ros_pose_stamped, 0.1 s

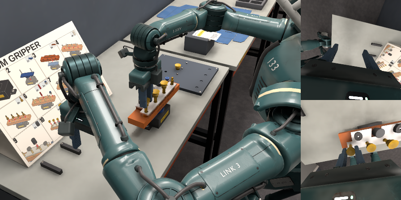R 442 87 125, 0 0 -100, 0 -100 0, 24. L 435 362 171, 1 1 -100, 100 -2 1, 76. Base. Camera 76 758 699, 37 -71 -60, -89 -46 0
right_pose: {position: {x: 0.4419, y: 0.0870, z: 0.1249}, orientation: {x: 1.000, y: 0.002, z: -0.001, w: 0.002}}
right_gripper: {position: 0.0239}
left_pose: {position: {x: 0.4347, y: 0.3620, z: 0.1714}, orientation: {x: -0.714, y: -0.700, z: -0.009, w: 0.001}}
left_gripper: {position: 0.0759}
base: {forward: 0.0000, left: 0.0000, turn_left: 0.000}

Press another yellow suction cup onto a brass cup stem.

right_pose: {position: {x: 0.4419, y: 0.0870, z: 0.1199}, orientation: {x: 1.000, y: 0.002, z: -0.001, w: 0.002}}
right_gripper: {position: 0.0000}
left_pose: {position: {x: 0.4350, y: 0.3619, z: 0.1714}, orientation: {x: -0.714, y: -0.700, z: -0.009, w: 0.001}}
base: {forward: 0.0001, left: -0.0001, turn_left: 0.000}
